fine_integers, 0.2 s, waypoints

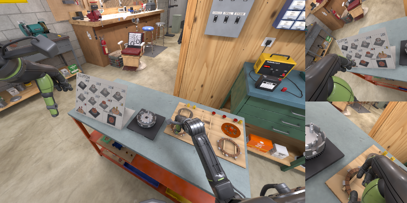R 469 -241 71, 12 16 -98, 94 -34 6, 16, tips 17 25 107, 17 69 108, 7 43 75, -10 40 66, -21 39 60. L 424 193 426, 0 0 -100, -100 0 0, 96, tips 15 12 123, 21 -106 124, 4 -106 125, -13 -107 122, -28 -104 102. Base. Camera 104 -18 656, 72 -17 -67, -22 -97 0
46870,-24149,7079,-25029,-17680,-3004,1638,1724,2489,10665,1727,6913,10811,656,4342,7458,-956,4003,6647,-2114,3905,5975,42401,19328,42618,22170,-22165,4,9600,1502,1197,12309,2111,-10565,12424,402,-10618,12530,-1256,-10691,12154,-2816,-10436,10223,0,0,0

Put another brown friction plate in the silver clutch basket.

46102,-25016,6015,-26239,-15687,-2309,1634,1712,2575,10665,1727,6826,10803,657,4343,7468,-957,4002,6653,-2091,3909,5984,42434,19393,42613,22218,-22210,-17,9600,1500,1194,12310,2112,-10562,12425,402,-10616,12531,-1257,-10692,12153,-2817,-10435,10224,3,30,-6
